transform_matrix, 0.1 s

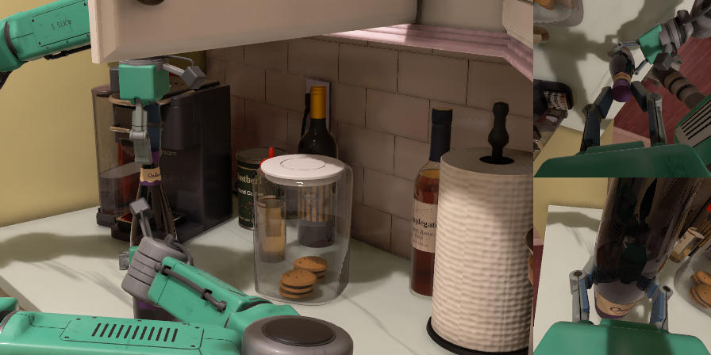R 482 -61 98, 55 79 -29, 82 -57 0, 67. L 475 -68 268, 0 0 -100, -82 -57 0, 30. Base. Camera -184 -992 560, 67 69 -28, 71 -70 -1
right matrix: 0.167 0.821 0.546 0.482 0.236 -0.571 0.786 -0.061 0.957 -0.002 -0.290 0.098; gripper: 0.067
left matrix: 0.574 -0.819 0.000 0.475 -0.819 -0.574 0.004 -0.068 -0.004 -0.003 -1.000 0.268; gripper: 0.030
base: 0.000 0.000 0.000

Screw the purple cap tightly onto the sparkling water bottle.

right matrix: 0.163 0.826 0.540 0.482 0.242 -0.564 0.790 -0.061 0.957 0.002 -0.291 0.099; gripper: 0.057
left matrix: 0.566 -0.824 0.003 0.475 -0.824 -0.566 0.002 -0.068 0.000 -0.003 -1.000 0.268; gripper: 0.000
